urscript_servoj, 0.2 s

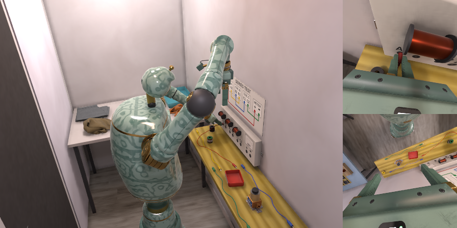R joints 150 23 -99 84 -92 140 -168, 334 -100 587, -1 0 -100, 0 100 0, 110. L joints 59 83 -91 97 29 -27 -98, 480 533 85, 71 13 -69, 17 -99 -1, 11. Torso joints 432. Base. Camera 81 -1139 1072, 3 89 -46, 99 -8 -8
servoj([2.6210, 0.3957, -1.7213, 1.4578, -1.6098, 2.4439, -2.9354]) # right
rq_move(0) # right
servoj([1.0277, 1.4442, -1.5860, 1.6932, 0.4989, -0.4722, -1.7128]) # left
rq_move(229) # left
set_torso([0.432])
set_base([0.000, 0.000, 0.0000])

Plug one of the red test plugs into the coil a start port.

servoj([2.6201, 0.3944, -1.7221, 1.4561, -1.6102, 2.4438, -2.9364]) # right
servoj([1.0280, 1.4383, -1.5866, 1.6864, 0.5033, -0.4714, -1.7169]) # left
rq_move(204) # left
set_base([0.000, 0.000, 0.0011])
